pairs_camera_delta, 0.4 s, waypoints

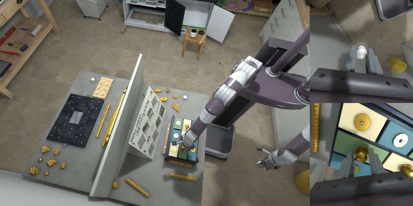R 194 287 1134, -3 49 87, -36 -82 45, 36. L 628 360 1026, -3 49 87, 80 -51 32, 26. Base. Camera 1255, 3 -49 -87

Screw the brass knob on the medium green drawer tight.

R: position x=+0 y=+0 z=+0 rotation rx=+0.0 ry=+0.1 rz=+0.2 grip=-33 | L: position x=+0 y=+0 z=+0 rotation rx=-0.1 ry=+0.0 rz=+0.0 grip=-24 | base forward=+0 left=+0 turn_left=+0.0
